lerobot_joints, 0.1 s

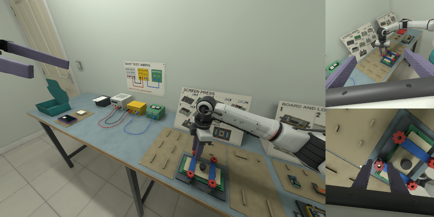R joints 76 42 -73 93 -100 98 147, 499 -222 61, 0 0 -100, -99 14 0, 40. L joints 93 58 -46 78 -42 91 -37, 463 217 471, 12 -92 -38, -99 -14 3, 128. Torso joints 362. Base. Camera 160 -12 505, 87 -12 -48, -13 -99 0
{"right_j1.pos": 75.9, "right_j2.pos": 41.8, "right_j3.pos": -72.5, "right_j4.pos": 92.8, "right_j5.pos": -100.1, "right_j6.pos": 98.2, "right_j7.pos": 146.9, "right_grip.pos": 31, "left_j1.pos": 93.1, "left_j2.pos": 57.9, "left_j3.pos": -45.7, "left_j4.pos": 78.3, "left_j5.pos": -42.5, "left_j6.pos": 90.9, "left_j7.pos": -37.1, "left_grip.pos": 100, "t1.pos": 361.8, "forward.pos": 0.0, "left.pos": 0.0, "turn_left.pos": 0.0}

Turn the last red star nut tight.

{"right_j1.pos": 77.3, "right_j2.pos": 41.7, "right_j3.pos": -71.8, "right_j4.pos": 93.0, "right_j5.pos": -99.1, "right_j6.pos": 100.0, "right_j7.pos": 147.5, "right_grip.pos": 31, "left_j1.pos": 93.1, "left_j2.pos": 57.9, "left_j3.pos": -45.7, "left_j4.pos": 78.4, "left_j5.pos": -42.5, "left_j6.pos": 90.9, "left_j7.pos": -37.1, "left_grip.pos": 100, "t1.pos": 361.8, "forward.pos": 0.1, "left.pos": 0.0, "turn_left.pos": 0.0}
